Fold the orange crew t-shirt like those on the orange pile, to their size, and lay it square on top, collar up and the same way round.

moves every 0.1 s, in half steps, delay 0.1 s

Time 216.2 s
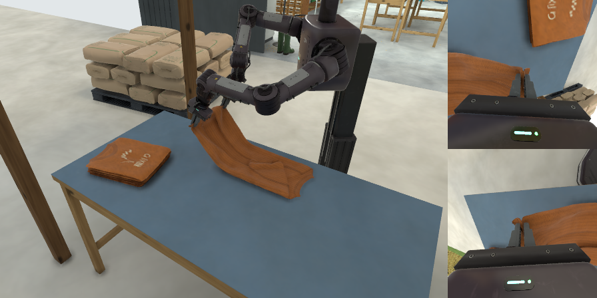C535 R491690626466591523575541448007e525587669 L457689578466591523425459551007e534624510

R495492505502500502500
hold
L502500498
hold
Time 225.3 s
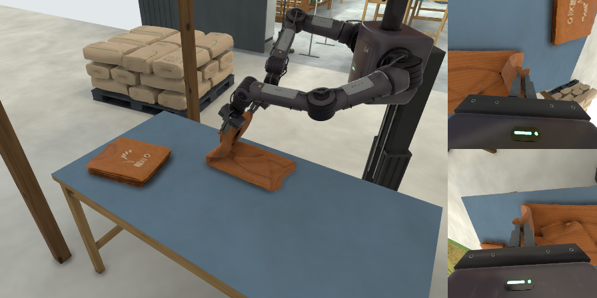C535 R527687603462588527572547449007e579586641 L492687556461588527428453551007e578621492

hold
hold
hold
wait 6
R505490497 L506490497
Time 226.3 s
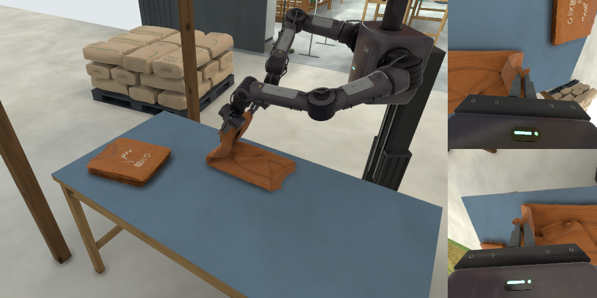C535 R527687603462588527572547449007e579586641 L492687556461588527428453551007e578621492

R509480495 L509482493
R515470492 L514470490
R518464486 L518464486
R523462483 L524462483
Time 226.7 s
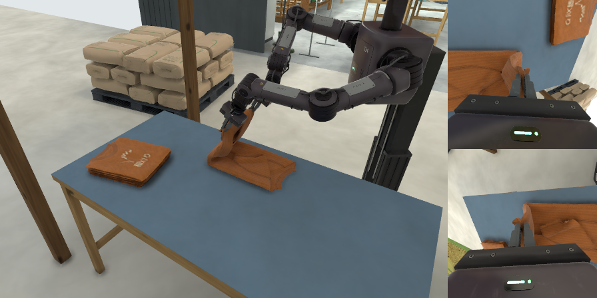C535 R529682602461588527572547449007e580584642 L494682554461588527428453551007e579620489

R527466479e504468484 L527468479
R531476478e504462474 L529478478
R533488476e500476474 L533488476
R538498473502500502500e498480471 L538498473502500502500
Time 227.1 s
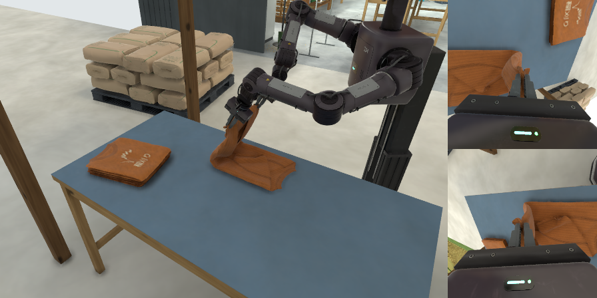C535 R535676597461588527572547449007e581577639 L500676550461588527428453551007e581619482

R542504473e497480459 L542504473
R544506472502500502500e497486459 L544506472502500502500
R544508470502500502500e496490457 L544508472502500502500
R542510473502500502500e498486453 L542510473502500502500
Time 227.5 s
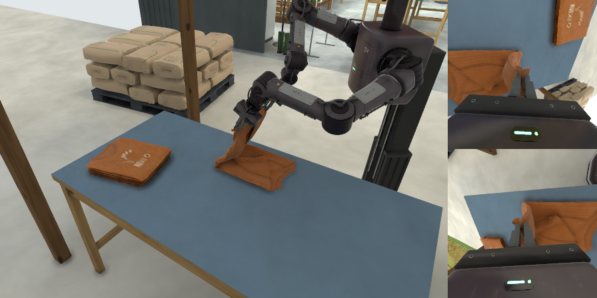C535 R544677591460587528572549450007e580573631 L509677543460587528429451550007e586622471

R540512475e498494457 L540512475502500502500
R540516475e495508465 L540518475
R537522477 L537522477
R535528479 L535528477
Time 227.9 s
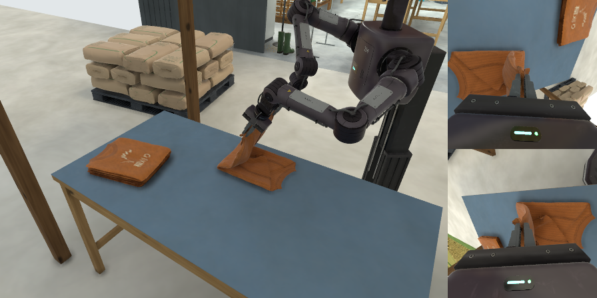C535 R553680585459587528571550450007e579572622 L518680538459586528429450549007e593624462

R535532479e498510453 L535532477
R535534479e501506446 L533534478
R533534478e501512452 L533536480
R531536480 L531536482
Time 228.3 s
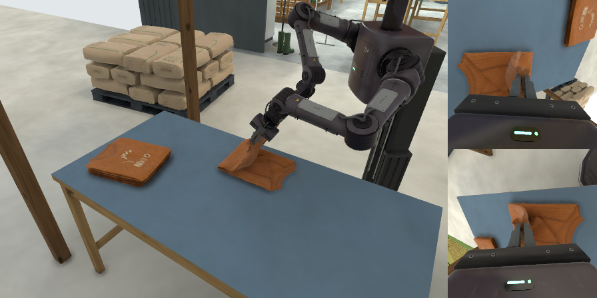C535 R560687580459587528571550450007e579575612 L525687532459587528429450549007e600626456

R529536482 L529536482
R528538484 L528536484
R526540485 L528538484
R526540485e495544477 L526540483
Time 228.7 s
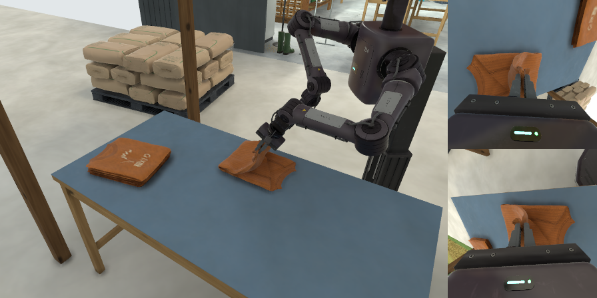C535 R566696575459587528571550450007e578581604 L531696528459587528429450549007e606628451

R526542485e497548477 L524542485
R524542485 L522544487
R522544487 L522544487
R520544489e501550480 L522542487
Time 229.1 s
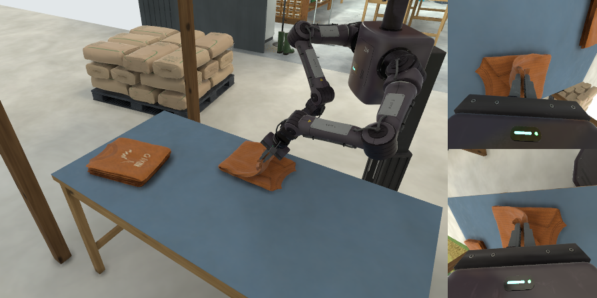C535 R571705572459587528571550450007e578591598 L536705525459587528429450549007e612630448

R520544489e501556490 L520544489e510504497
R519544491e504554488 L517546490e512508498
R515544492e507554491 L517544492
R513542494e506554499 L515540492
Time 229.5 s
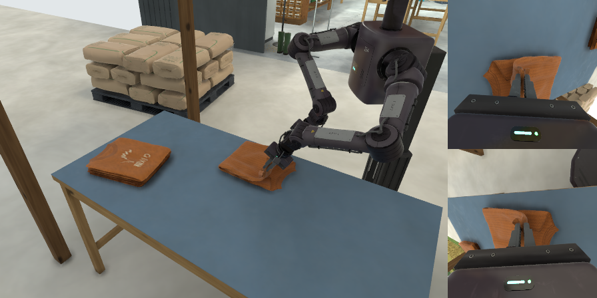C535 R575715569459587529571550450007e578602595 L540715522459587528429450549007e615631447

R513536496e506544499 L511536493
R508528497e506532497 L508528499
R506520497e504526503 L506518499
L504510499
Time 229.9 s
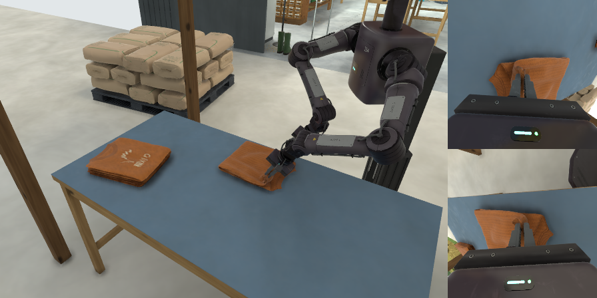C535 R577722568459587529571550450007e579612594 L542722521459587528429450549007e617634447

hold
R502500502
hold
L502498502
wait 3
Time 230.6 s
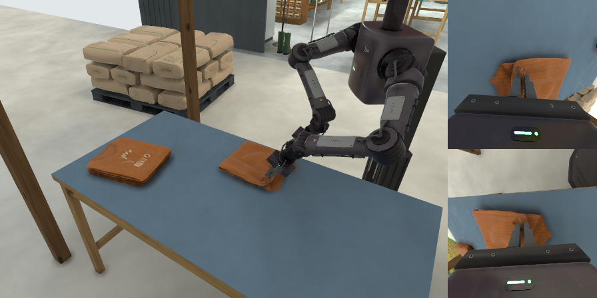C535 R577723568459587528571550450007e579614595 L542723520459587528429450549007e617634447

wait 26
R504512499 L506510499
R509522495e506526499 L508522497
R511524493e508534501 L511526495
R509524495500500502500e510536501 L511524495
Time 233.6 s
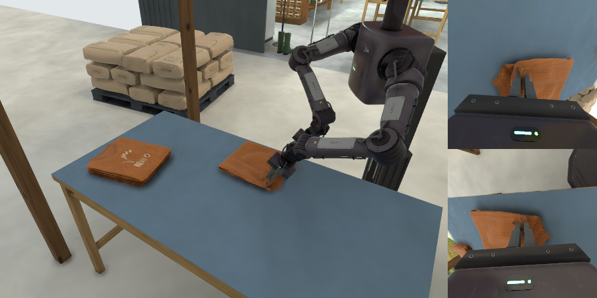C535 R578726567460587529571550450007e580616595 L543726520459587528429450549007e618635448

R508526497e510532501 L511526495
R508524497e510530501 L508524497
R506514499 L506514499
hold
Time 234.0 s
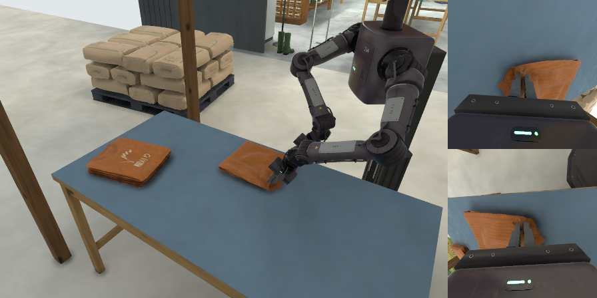C535 R580731566459587529571550450007e582623595 L545731518459587528429450549007e618636448

hold
R502500500500500500519 L502500502500500500519
hold
hold
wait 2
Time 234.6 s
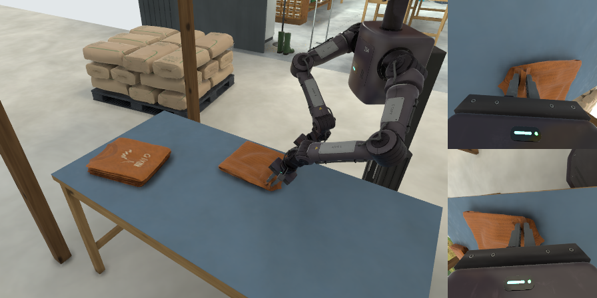C535 R580732566459587529571550450009e582624595 L545732519459587528429450549022e619636448

hold
hold
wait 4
R506496499 L506496497
R513490496498500498500 L513490494498500498500
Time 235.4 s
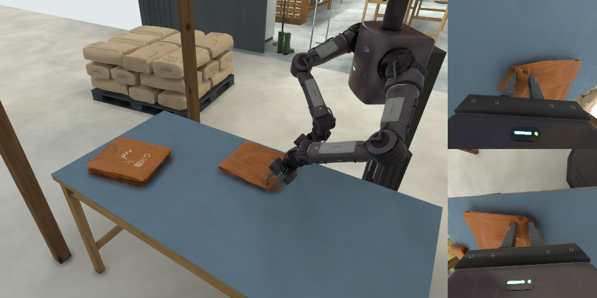C535 R580731566459587529571550450026e582624595 L545731519459587529429450549026e619636448

R517482490497500495500 L517480490497500495500
R517476490497500495500 L517472490497500495500
R513466494493500491500 L515466494493500491500
R511458495490500485500 L509458495490500485500
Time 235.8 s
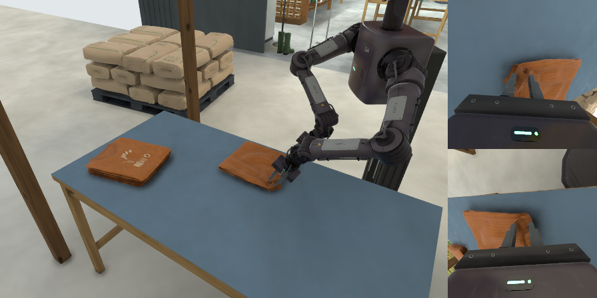C535 R583727563462589526573546449026e582622595 L549727516462589526427454551026e620633446

R504456501488500482500 L502454502488500482500
R497458506488500484500e478446545 L497456506488500484500
R488458511490500485500e480436546 L488458511488500484500
R482460516490500485500e484444558 L480458515488500484500
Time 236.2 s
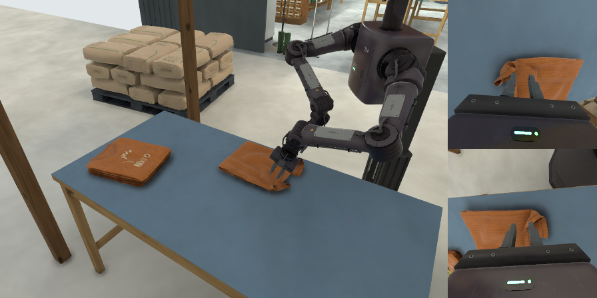C535 R583717564473595518578532446026e577613605 L548717516473594519422467554026e615631447

R477466519488500484500e491460569 L475464519488500484500
R473472521490500485500 L473472523488500484500
R473480521491500489500 L473480523492500487500
R473490521491500491500 L475486521493500489500e449486546
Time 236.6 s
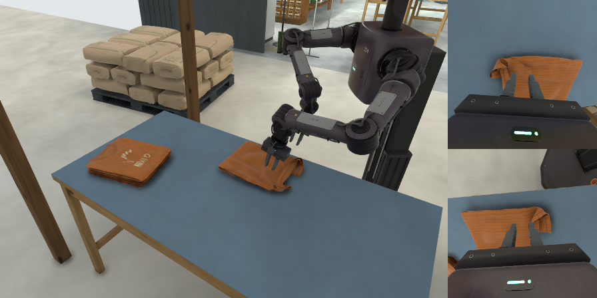C535 R577710568485598511581519444026e574603619 L542710521484598511419481556026e602631457

R473492523493500491500e505500553 L473492523493500491500e449476546
R470494524495500491500e506504547 L468494524493500493500e451472548
R468496526495500493500 L468494526495500493500e455472548
R466496526495500493500 L466494526495500493500e456472555
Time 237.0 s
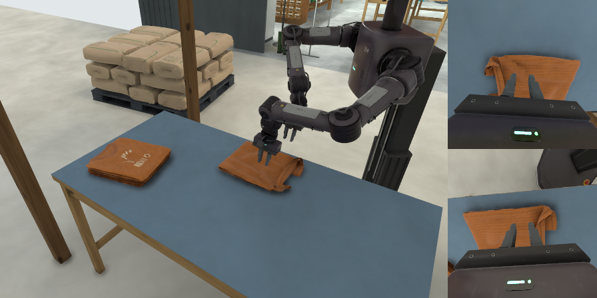C535 R570708573492599506582510443026e575602631 L535708525491599506418489557026e591627467

R464496527495500493500 L464496525495500493500e457472561
R462498529495500493500 L462496527495500493500e458470569
R464498525495500493500 L464496527495500493500e464472572
R468498524497500495500 L468496524497500495500
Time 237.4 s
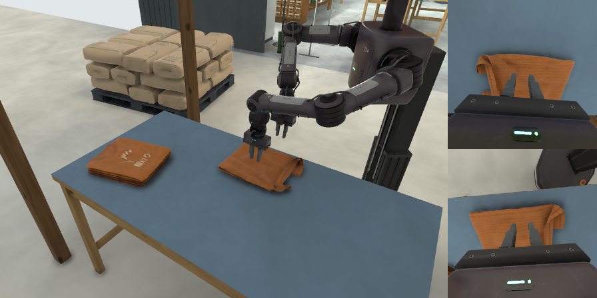C535 R562707578497600502582503443026e577601639 L527707531497600502418497557026e582620480

R475500519498500498500 L477498519498500498500
R484500512498500498500 L484500512498500498500
R493498505 L493500505
hold
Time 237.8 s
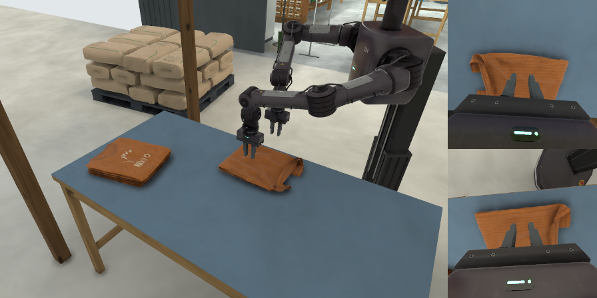C535 R556707582500600500582500443026e578600642 L521707535500600500418500557026e578618492

hold
hold
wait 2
R502502498 L502500498
hold
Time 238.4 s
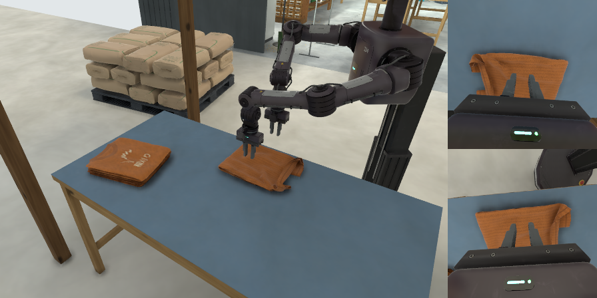C535 R556707582500600500582500443026e578600642 L521707535500600500418500557026e577618492

R502500498
hold
hold
B502499500
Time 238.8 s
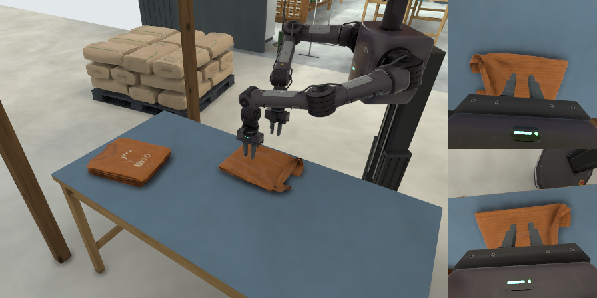C535 R556707582500600500582500443026e578600642 L521707535500600500418500557026e577618492

B506496501
B512492502
B518487504
B524483505
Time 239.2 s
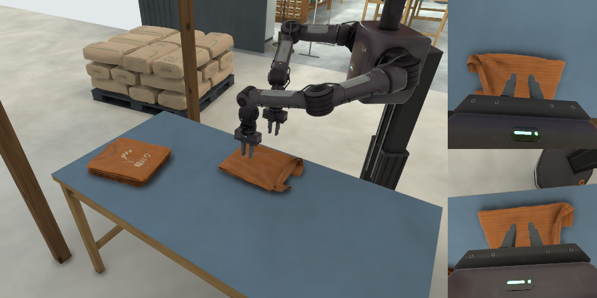C535 R553707583499600500583501444026e575600643 L518707536500600500418499557026e575618493

B530479505
B534477506
B537474507
B540472507
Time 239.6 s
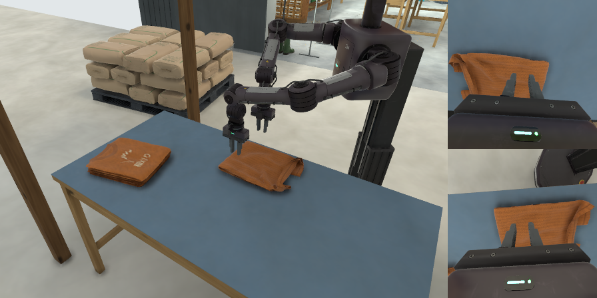C535 R539707591500600500584500445026e561600650 L505707543500600500417500555026e564618501

B543471508
B544470508
B544470508
B544470508
